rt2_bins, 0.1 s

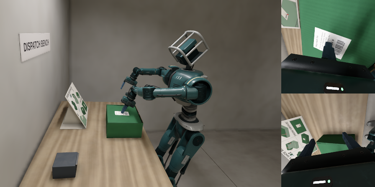R 395 -442 237, 41 -1 -91, -91 2 -41, 90. L 457 -158 136, 42 0 -91, -91 2 -42, 0. Base. Camera 677 1237 733, -24 -93 -29, -97 21 10

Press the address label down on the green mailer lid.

0 128 128 128 128 128 128 47 128 128 128 128 128 128 255 128 128 128
